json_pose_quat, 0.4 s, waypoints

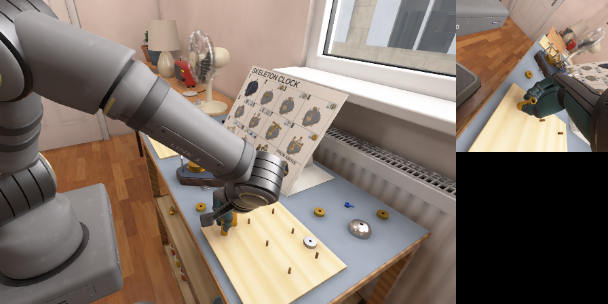R 391 -112 41, -1 0 -100, 13 99 0, 9, tips 12 29 105, 20 49 106, 5 52 105. Base. Camera 220 -437 428, 42 76 -50, 88 -48 1
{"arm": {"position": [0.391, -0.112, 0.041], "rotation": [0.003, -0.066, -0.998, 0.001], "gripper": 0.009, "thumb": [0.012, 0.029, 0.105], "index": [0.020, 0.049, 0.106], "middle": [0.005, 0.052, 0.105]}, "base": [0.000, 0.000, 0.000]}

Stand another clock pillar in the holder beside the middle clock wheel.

{"arm": {"position": [0.393, -0.108, 0.086], "rotation": [0.002, -0.070, -0.998, 0.001], "gripper": 0.000, "thumb": [0.013, 0.032, 0.104], "index": [0.019, 0.046, 0.105], "middle": [0.005, 0.050, 0.105]}}
